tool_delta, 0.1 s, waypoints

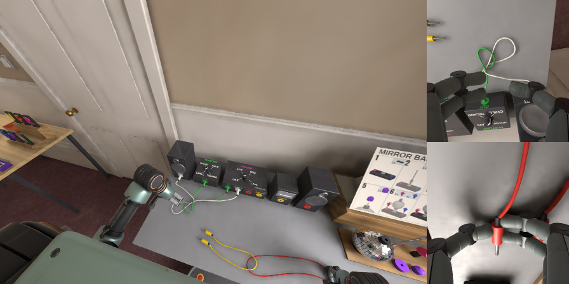R 489 815 0, 16 99 1, 8 -3 100, 7, tips 0 -13 128, 12 11 129, -12 11 129. L -189 638 287, 9 99 15, -87 0 50, 27, tips 0 22 130, 12 -22 131, -12 -22 130. Base. Camera 815, 0 70 71, 100 0 0

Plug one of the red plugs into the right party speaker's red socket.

R495502468500500500493t500518489i500486492m500485492 L499500500500500500501t500501500i500500500m500500500 B500500500
